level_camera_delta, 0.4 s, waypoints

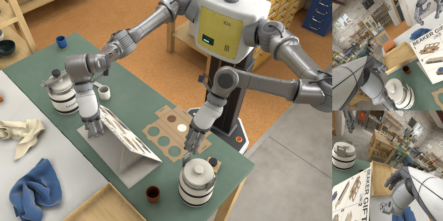R -251 877 649, 3 100 0, 22 0 -97, 46, tips 13 20 134, 26 82 136, 7 82 135, -11 44 71. L 113 862 595, 1 100 0, 61 -1 80, 104, tips 9 10 133, 25 -112 135, 7 -113 135, -11 -113 131. Base. Camera 2046, 0 77 64, 100 0 0

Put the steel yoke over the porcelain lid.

R502494506499500501499t500500500i500501500m500501500r500500500 L504494507500501501500 B524456468
